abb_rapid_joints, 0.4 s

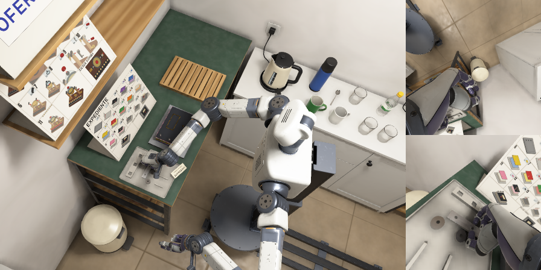R joints 60 9 -85 71 24 -75 84, 627 6 7, 0 0 -100, 97 -23 0, 8, tips 18 30 107, 18 62 108, 6 44 65, -10 41 57, -21 40 52. L joints 45 95 -70 131 46 -43 -124, 462 403 160, 95 -3 -31, 31 1 95, 10, tips 15 -34 124, 24 -59 125, 7 -60 125, -10 -40 66, -21 -39 59. Torso joints 778. Camera 398 645 1703, -1 -46 -89, -98 -17 10
T_ROB_R: MoveAbsJ [60.2,8.9,-84.9,71.3,24.4,-74.8,84.5], vmax, fine, tool0;
T_ROB_R: g_MoveTo 8.0;
T_ROB_R: Set_thumb [18.1,29.9,106.9];
T_ROB_R: Set_index [18.3,62.2,108.3];
T_ROB_R: Set_middle [6.4,43.6,64.8];
T_ROB_R: Set_ring [-9.6,41.1,57.2];
T_ROB_R: Set_little [-21.3,40.1,52.3];
T_ROB_L: MoveAbsJ [44.5,95.1,-70.1,130.6,45.7,-42.9,-124.4], vmax, fine, tool0;
T_ROB_L: g_MoveTo 9.9;
T_ROB_L: Set_thumb [15.2,-34.4,124.4];
T_ROB_L: Set_index [23.5,-59.1,125.1];
T_ROB_L: Set_middle [6.6,-59.6,125.1];
T_ROB_L: Set_ring [-10.0,-40.3,65.6];
T_ROB_L: Set_little [-21.2,-38.9,59.3];
Set_torso [778.1];

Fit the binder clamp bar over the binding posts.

T_ROB_R: MoveAbsJ [60.9,9.4,-84.2,73.1,25.0,-76.4,84.1], vmax, fine, tool0;
T_ROB_R: g_MoveTo 0.0;
T_ROB_R: Set_thumb [18.9,38.8,102.3];
T_ROB_R: Set_index [20.0,51.5,102.8];
T_ROB_R: Set_middle [6.4,45.6,62.6];
T_ROB_R: Set_ring [-10.7,43.2,55.7];
T_ROB_R: Set_little [-21.3,40.9,50.8];
T_ROB_L: MoveAbsJ [44.5,95.1,-70.1,130.7,45.7,-42.9,-124.3], vmax, fine, tool0;
T_ROB_L: g_MoveTo 9.8;
T_ROB_L: Set_index [23.5,-58.9,125.1];
T_ROB_L: Set_middle [6.5,-60.4,125.2];
T_ROB_L: Set_ring [-10.1,-40.2,65.4];
T_ROB_L: Set_little [-20.9,-38.9,59.4];
